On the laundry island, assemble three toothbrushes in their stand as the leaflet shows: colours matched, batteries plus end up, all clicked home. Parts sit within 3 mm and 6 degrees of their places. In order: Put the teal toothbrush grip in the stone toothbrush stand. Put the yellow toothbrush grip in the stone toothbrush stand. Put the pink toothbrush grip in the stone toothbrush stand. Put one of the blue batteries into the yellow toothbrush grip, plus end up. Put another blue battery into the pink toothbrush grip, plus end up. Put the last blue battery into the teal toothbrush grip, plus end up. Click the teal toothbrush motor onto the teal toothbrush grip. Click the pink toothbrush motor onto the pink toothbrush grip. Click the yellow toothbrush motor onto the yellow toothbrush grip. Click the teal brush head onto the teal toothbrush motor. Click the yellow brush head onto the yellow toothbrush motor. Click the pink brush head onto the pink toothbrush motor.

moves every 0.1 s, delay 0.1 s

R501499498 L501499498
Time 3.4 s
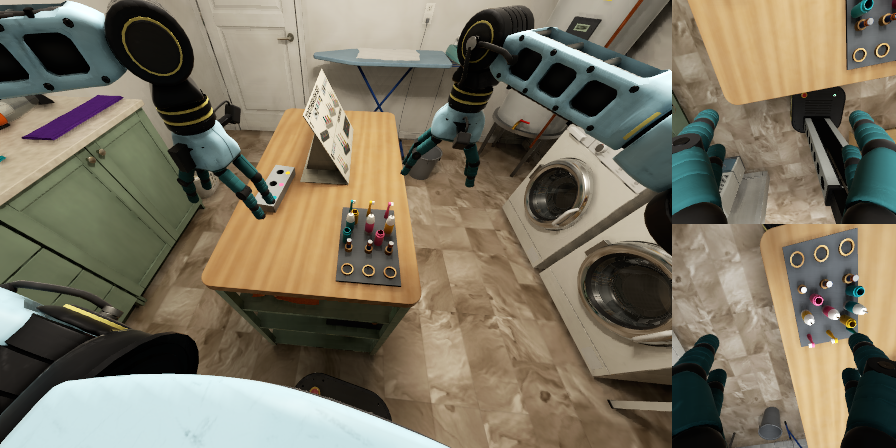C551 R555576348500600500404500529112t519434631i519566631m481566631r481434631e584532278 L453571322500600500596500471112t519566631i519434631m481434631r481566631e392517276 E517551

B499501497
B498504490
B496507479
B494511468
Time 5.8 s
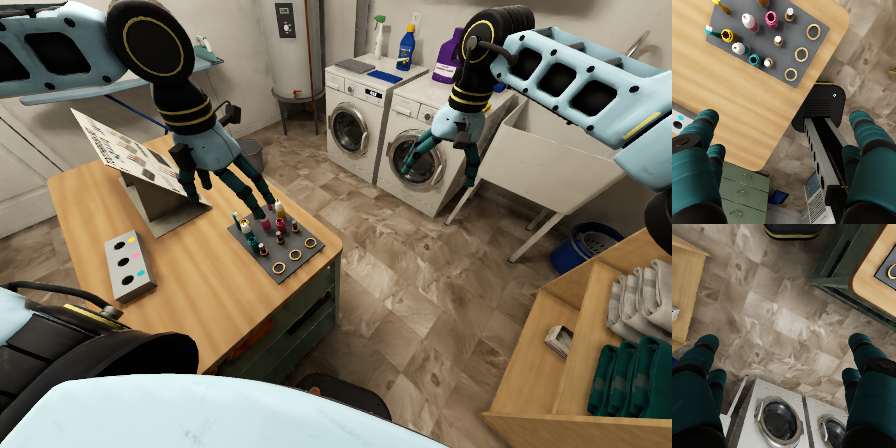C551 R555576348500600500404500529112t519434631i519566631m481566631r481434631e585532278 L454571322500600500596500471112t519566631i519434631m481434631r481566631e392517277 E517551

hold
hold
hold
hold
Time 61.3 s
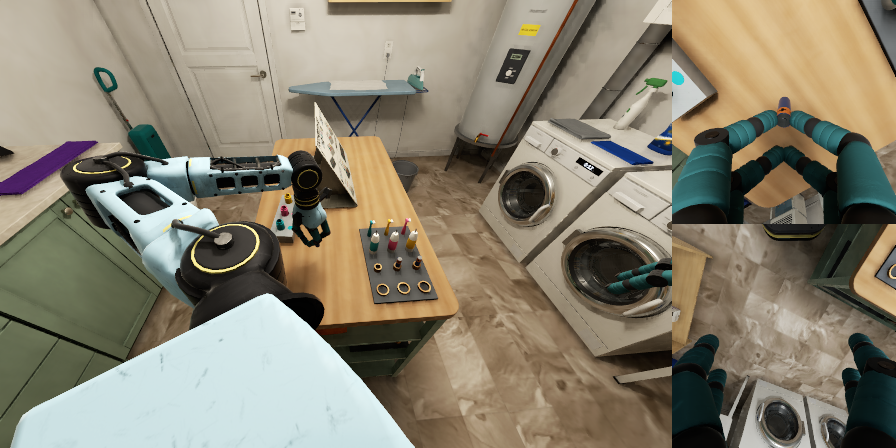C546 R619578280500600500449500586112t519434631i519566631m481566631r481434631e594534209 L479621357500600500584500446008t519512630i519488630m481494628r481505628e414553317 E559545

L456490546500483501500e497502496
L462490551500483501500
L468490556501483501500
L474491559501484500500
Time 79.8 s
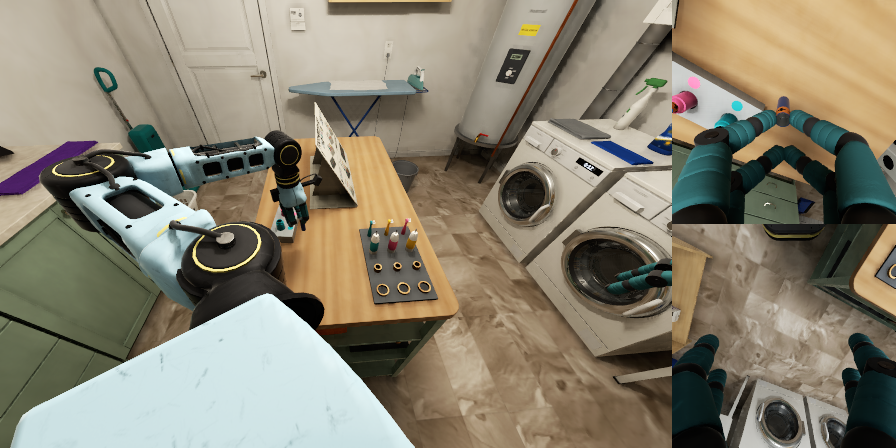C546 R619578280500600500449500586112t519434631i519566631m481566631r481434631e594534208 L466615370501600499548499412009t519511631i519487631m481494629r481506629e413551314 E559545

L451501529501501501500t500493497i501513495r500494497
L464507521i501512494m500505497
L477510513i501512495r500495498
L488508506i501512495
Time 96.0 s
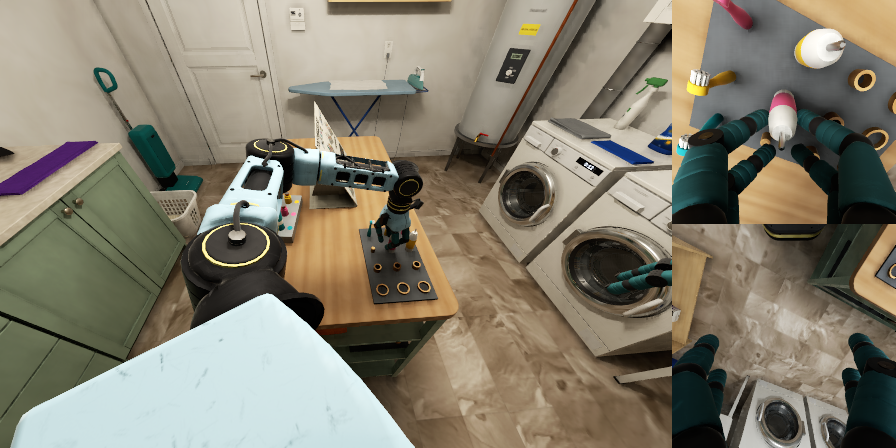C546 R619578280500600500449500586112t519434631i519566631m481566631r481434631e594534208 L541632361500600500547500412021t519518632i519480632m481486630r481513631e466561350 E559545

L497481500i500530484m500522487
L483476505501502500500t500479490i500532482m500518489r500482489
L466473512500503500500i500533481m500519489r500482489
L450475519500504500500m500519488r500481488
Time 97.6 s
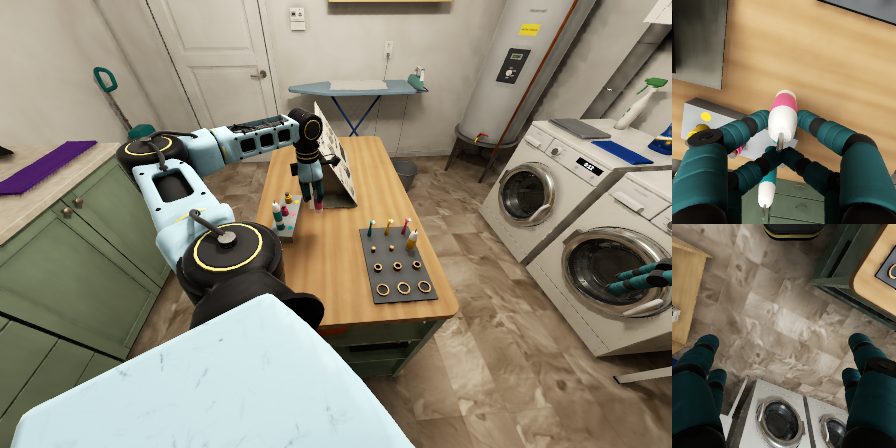C546 R619578280500600500449500586112t519434631i519566631m481566631r481434631e594534208 L476609388501600500529500404018t519516630i519482631m481494626r481504626e424552330 E559545

L436491525501505501500
L442499522501505501500
L451507518501504501500
L467513512
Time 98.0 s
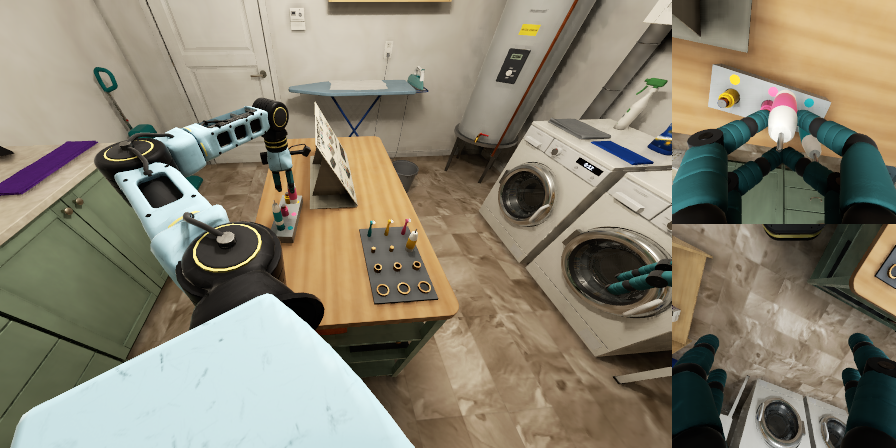C546 R619578280500600500449500586112t519434631i519566631m481566631r481434631e595534208 L456608397501600500524500403018t519516630i519482631m481494626r481504626e422552327 E559545

L481515507
L492512503501501501500
hold
hold
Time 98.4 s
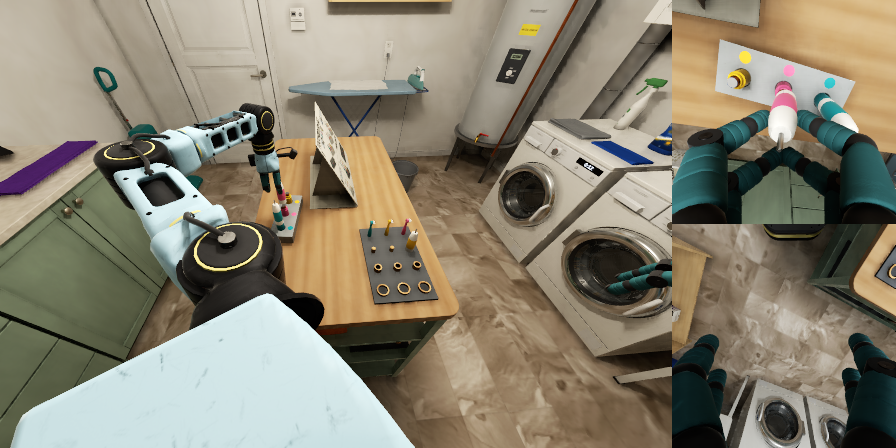C546 R619578280500600500449500586112t519434631i519566631m481566631r481434631e595534208 L449612399500600500522500402018t519516630i519482631m481494626r481504626e422552327 E559545

L500499498
hold
hold
L500503498503500500500
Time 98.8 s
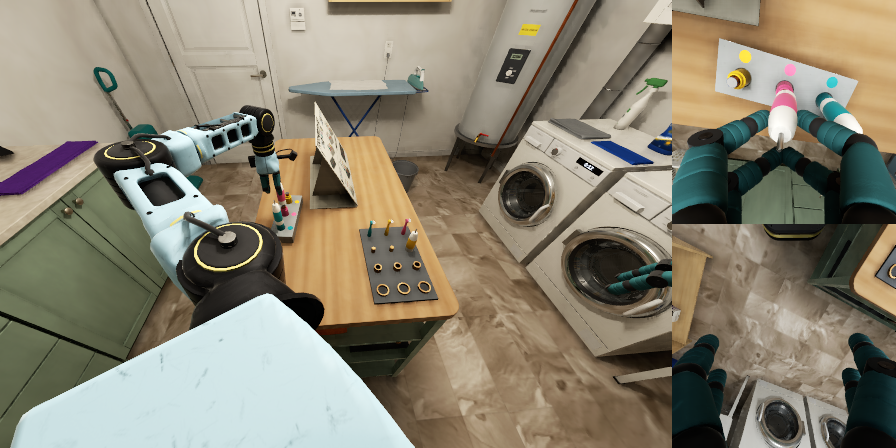C546 R619578280500600500449500586112t519434631i519566631m481566631r481434631e595534208 L449613399500600500522500402018t519516630i519482631m481494626r481504626e422552327 E559545

L501507497505500501500
L501510497505500501500i500534479
L500511497
L500512498
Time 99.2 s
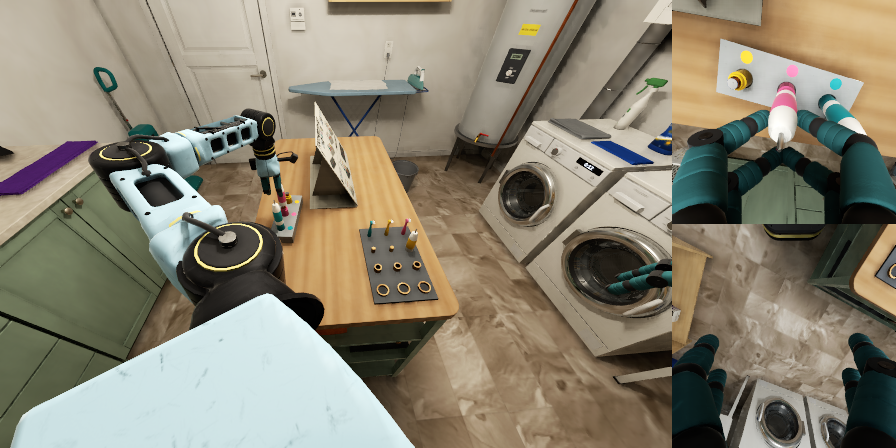C546 R619578280500600500449500586112t519434631i519566631m481566631r481434631e595534208 L450615399499600505522505403018t519517630i519482631m481494626r481504626e421552326 E559545

L500513498
L500513498
L500513499
L499511499
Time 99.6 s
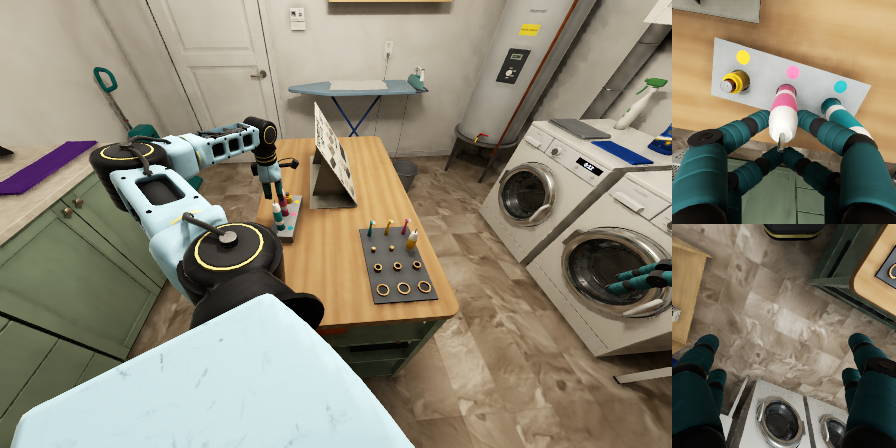C546 R619578280500600500449500586112t519434631i519566631m481566631r481434631e594534208 L450620399499600505522505403018t519517630i519482630m481494626r481504626e421552326 E559545

L499511499
hold
L499508500
L499502500t499479490i500533482
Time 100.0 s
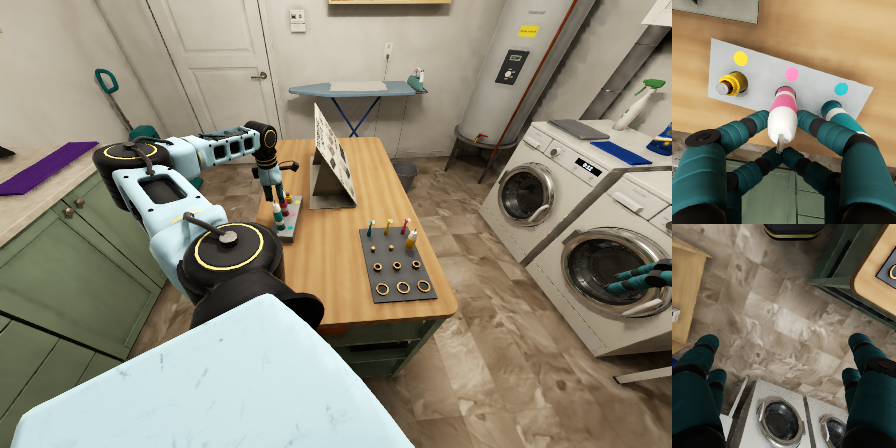C545 R619578281500600500449500586112t519434631i519566631m481566631r481434631e594534210 L450621400500600506522506403018t519516629i519482630m481494626r481504626e421552328 E559545

L499495500
L498489500e499502499
L499485499
L499486498
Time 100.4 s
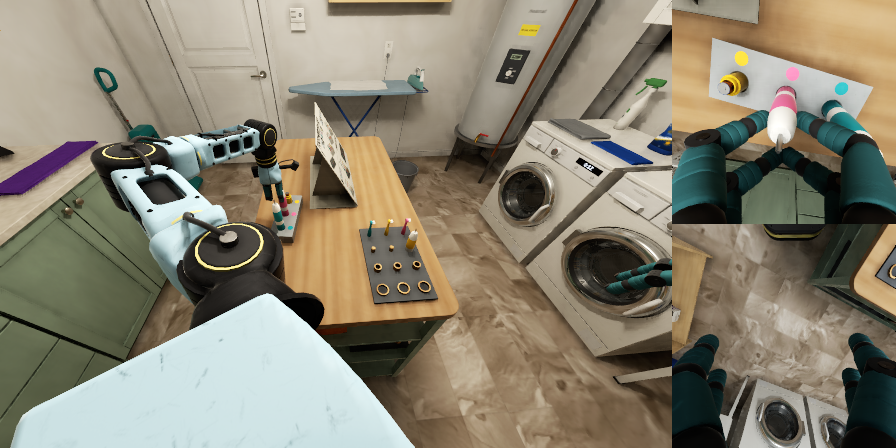C546 R619578280500600500449500586112t519434631i519566631m481566631r481434631e594534208 L450619399499600505522505403018t518516629i519481630m481494626r481504626e421552326 E559545

hold
hold
hold
hold
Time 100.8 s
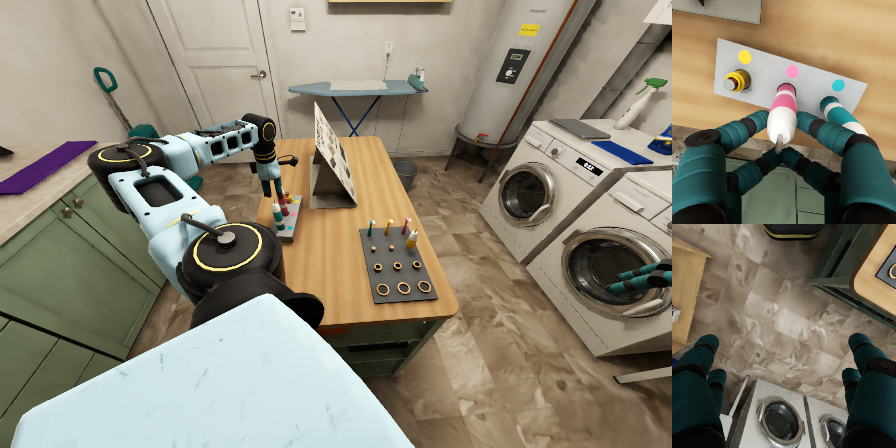C546 R619578280500600500449500586112t519434631i519566631m481566631r481434631e594534208 L449616399499600505522505403018t518516629i519481630m481494626r481504626e421552326 E559545

hold
hold
L500499498
L501503498t501482492i499530485m500515491r500485491
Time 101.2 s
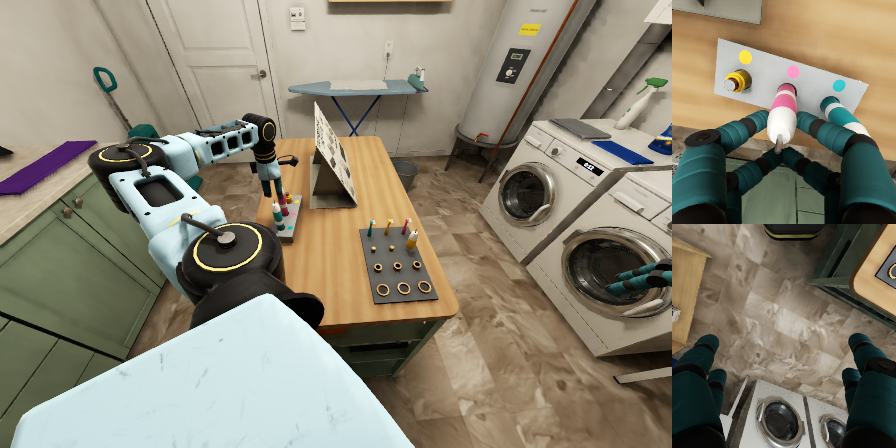C546 R619578280500600500449500586112t519434631i519566631m481566631r481434631e595534208 L449617399499600505522505403018t518516629i519481630m481494626r481504626e421552326 E559545

L501507498501500500500t501484494i499527488m500513494r500488494
L501509498t501486495i499525490m500511495r500490495
L500508498t500487495i499524490m500509495r500491495
Lt500488495i499522491m500508496r500492496
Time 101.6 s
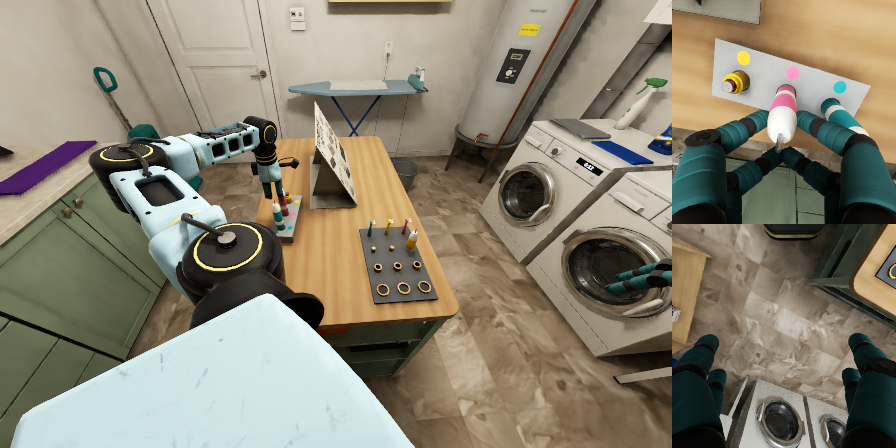C546 R619578280500600500449500586112t519434631i519566631m481566631r481434631e594534208 L450619399498600506522506403019t519516630i519481630m481494627r481505626e421552326 E559545

Lt500489496i499520492m500506497r500494497
Li499519493m500505498r500495498
Lt500490497i499518493m500504498r500496498
Li499517493
Li499517494m500504498r500497498
Lt500495498i499509497m500502499r500498499
L500500498500499500500t500500499i500500501m500501500r500499500
L500499498t500502500i500498500m500498500r500502500
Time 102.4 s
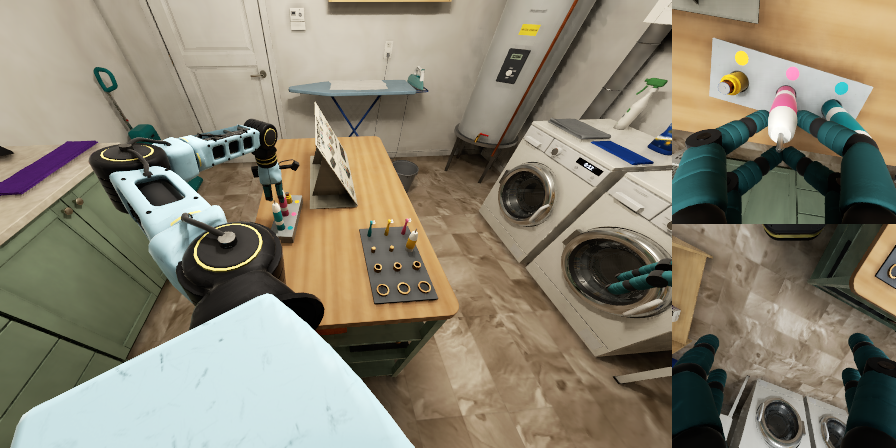C546 R619578280500600500449500586112t519434631i519566631m481566631r481434631e594534208 L450620399499600506522506403020t519517630i519481631m481493627r481506627e421552326 E559545

Lt500504500i500496500m500496500r500504500
L499494499500501500500t500511501i500490500m500486502r500516502
L499486499t500511501i500489500m500484503r500518503
L502474498t500506501i500494500m500485503r500516503
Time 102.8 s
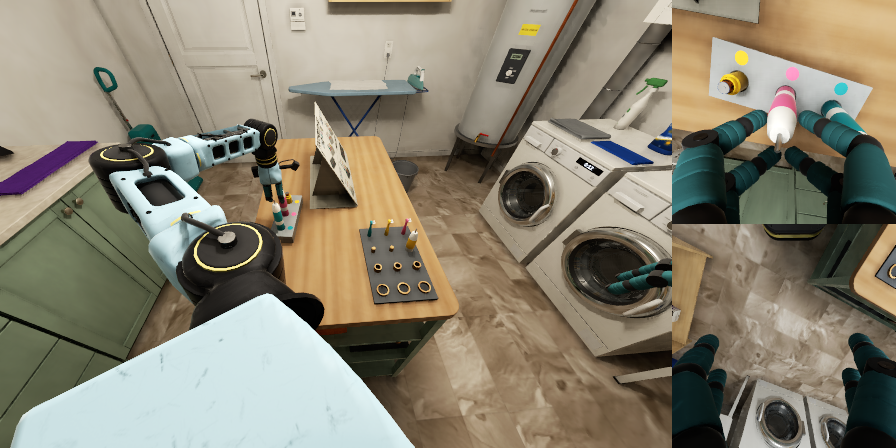C546 R619578280500600500449500586112t519434631i519566631m481566631r481434631e594534208 L450619399499600506522506403035t519525630i519474631m481485628r481514628e421552325 E559545

L507460496500499500500i500499500m500490502r500510502
L518456492m500494501r500506501
L534461486499497500500i500501500
L550474481499496500500t500501500m500498500r500502501
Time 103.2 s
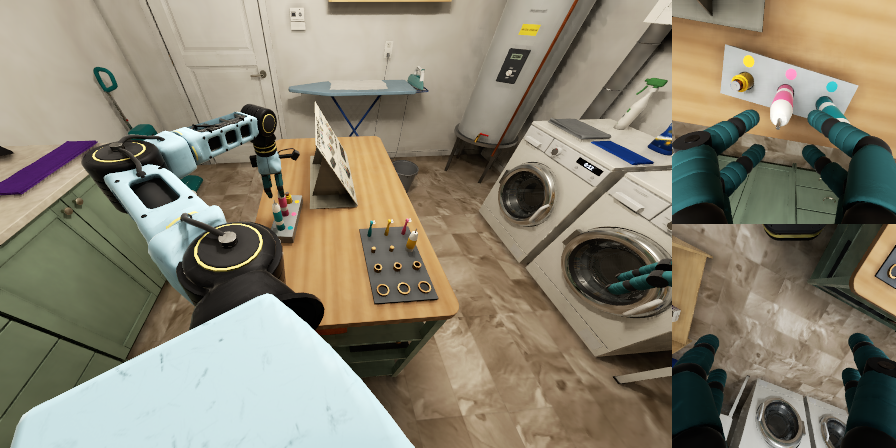C546 R619578280500600500449500586112t519434631i519566631m481566631r481434631e595534208 L453607398499600506523506403042t519528631i519471631m481473631r481527630e421551325 E559545

L560488478499496500500e512503514
L564499477499496500500
L564505477499496499500
L564508476498495499500
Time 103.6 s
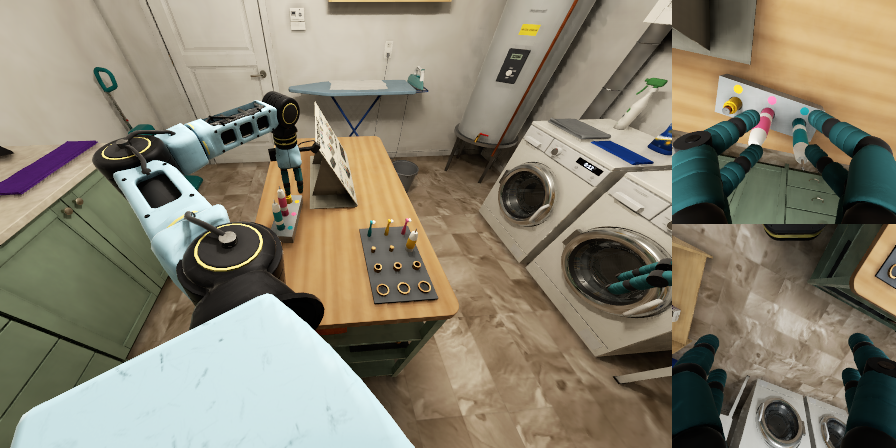C546 R619578280500600500449500586112t519434631i519566631m481566631r481434631e594534208 L472603391498600505527506404042t519529631i519471631m481471631r481529631e425551330 E559545

L564509476498495499500
L564509476499495499500
L565509476499496499500
L564509476499496499500
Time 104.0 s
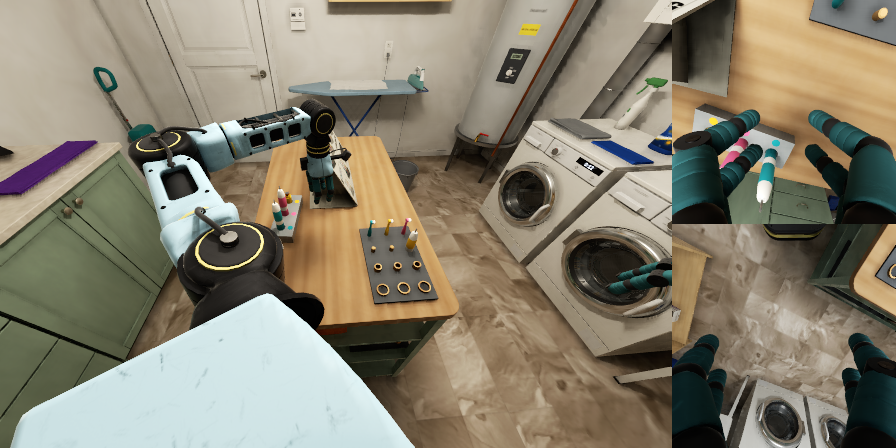C546 R619577280500600500449500586112t519434631i519566631m481566631r481434631e594534208 L494606384498600504533504406042t519529631i519471631m481471631r481529631e434552338 E559545

L564509476499496499500
L564509476499496499500
L564509476499495499500
L564509476499495499500
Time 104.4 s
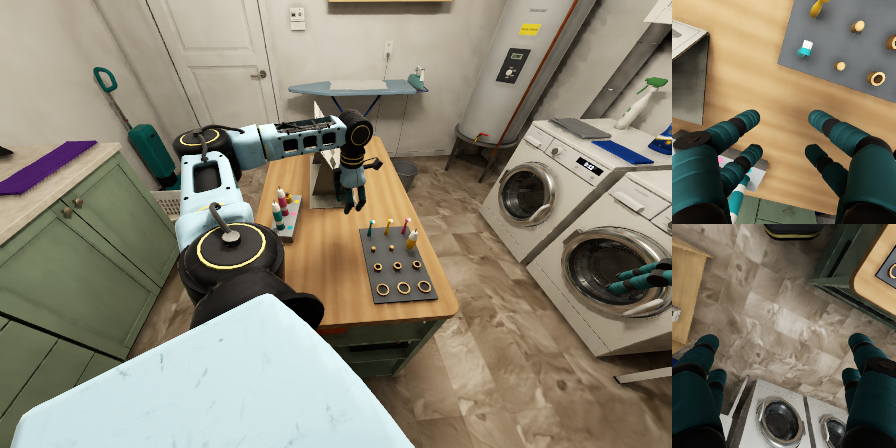C546 R619577280500600500449500586112t519434631i519566631m481566631r481434631e594534208 L515610376498600502537503407042t519529631i519471631m481471631r481529631e448555345 E559545

L564509476499495498500e552507516
L564510476500496498500e553506512
L564511476500496498500e557504509
L561515477500496499500e557507505
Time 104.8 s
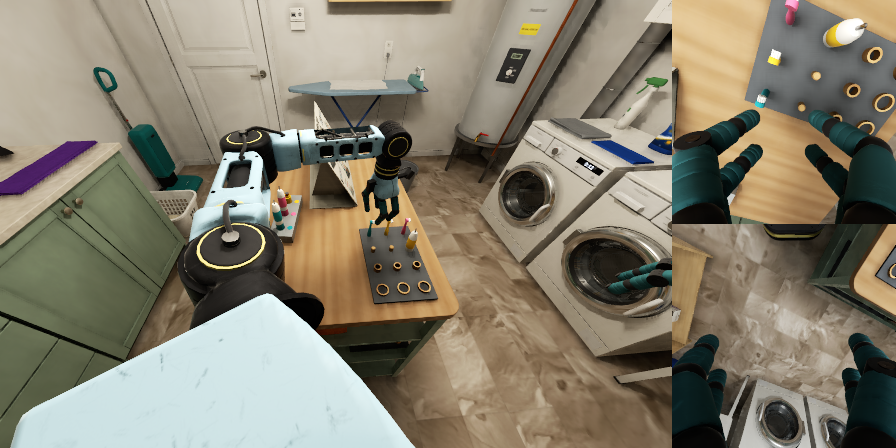C546 R619578280500600500449500586112t519434631i519566631m481566631r481434631e594534208 L536613369499600501542501409042t519529631i519471631m481471631r481529631e465557350 E559545

L557522479500496499500
L545530483500497499500
L527537489
L511537494
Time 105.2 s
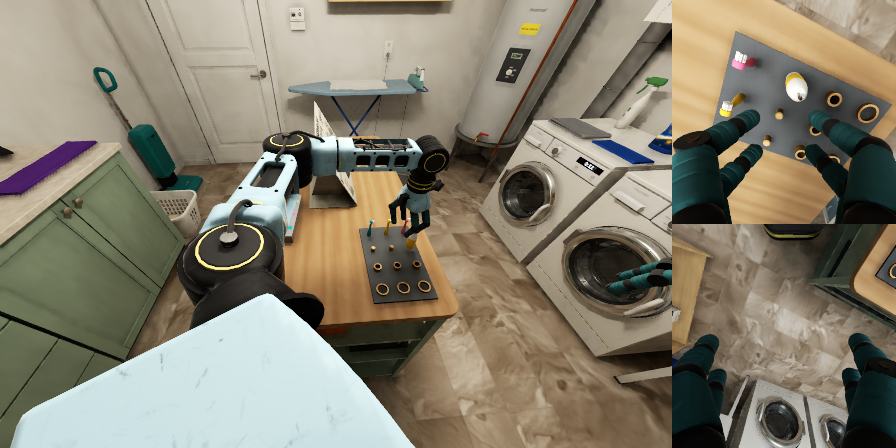C546 R619577280500600500449500586112t519434631i519566631m481566631r481434631e594534208 L554621363499600500546500411042t519529631i519471631m481471631r481529631e480560350 E559545

L502531498
L499521499
hold
L499504499
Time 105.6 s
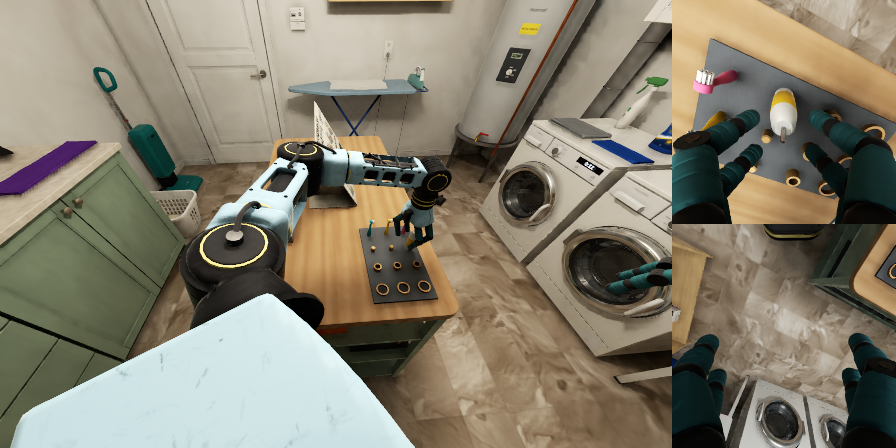C546 R619577280500600500449500586112t519434631i519566631m481566631r481434631e594534208 L556631362499600500546500411042t519529631i519471631m481471631r481529631e481563349 E559545

hold
hold
hold
L499499499500499500500t500494500i500506500m500505500r500494500
Lt500488500i500512500m500511500r500488500
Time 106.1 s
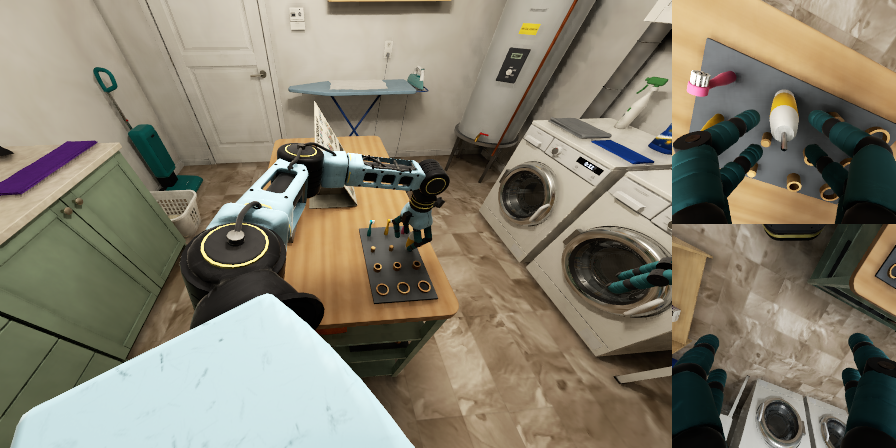C546 R619577280500600500449500586112t519434631i519566631m481566631r481434631e594534208 L556631362500600500546500411042t519529631i519471631m481471631r481529631e481564349 E559545

Lt500488500i500512500m500511500r500487500
Lt500489500i500512500m500511500r500488500
L500497498500501500500t500499500i500502500m500504500r500494500
L499495499t500501499i500500499m500504500r500496499
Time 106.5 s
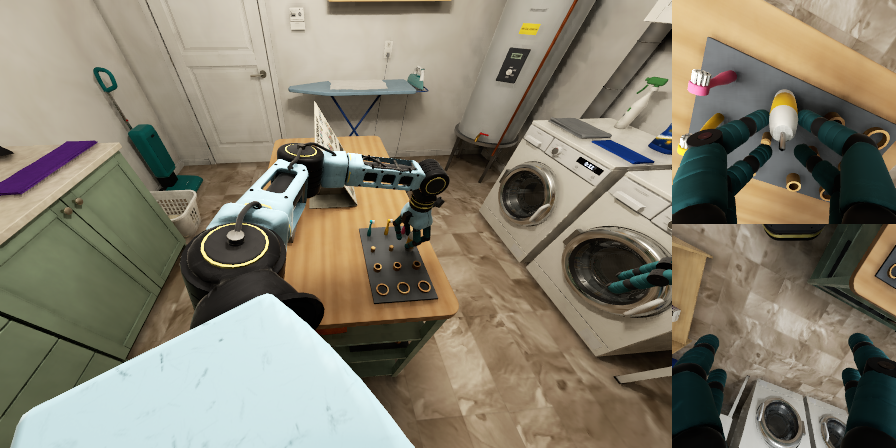C546 R619577280500600500449500586112t519434631i519566631m481566631r481434631e594534208 L556631362500600500547500412022t519518632i519481632m481483631r481515631e481563350 E559545

L499489499t500493498i500509497m500505499r500494498
L497483499t500484494i500522491m500517492r500482491
L484476497500497500500t500477490i500533484m500527485r500472484
L468472496500493500500t500476488i500536480m500526484r500474483
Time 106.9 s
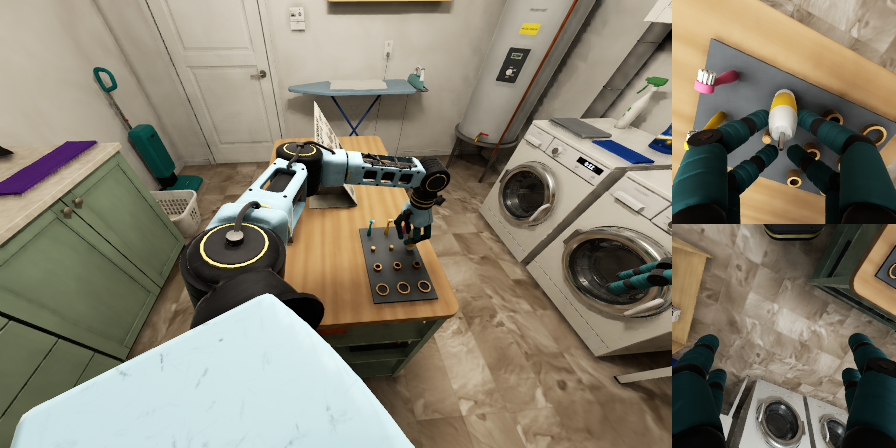C546 R619577280500600500449500586112t519434631i519566631m481566631r481434631e594534208 L555628362500600500546500411020t519517631i519481631m481492628r481505628e479562350 E559545

L451473496500489500500t500478490i500535481m500521488r500480487
L440477495500488500500t500479491i500533483m500519489r500481488
L435480495500487500500t500480491r500482489
L433482494500486501500
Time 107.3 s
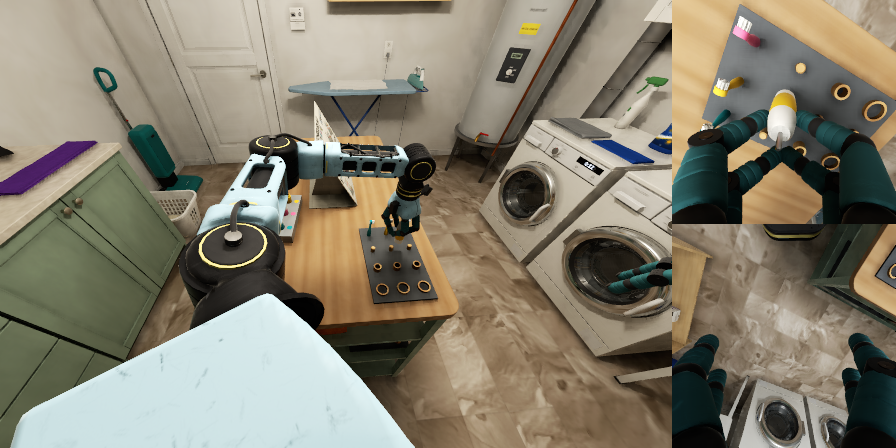C546 R619577280500600500449500586112t519434631i519566631m481566631r481434631e594534208 L540620361501600501556500417019t519516630i519481631m481493627r481504627e461558349 E559545

L433483495499486501500t500481492i500532484m500518490
L433484496499485501500
L434483500499485501500r500483490
L434483504499485501500
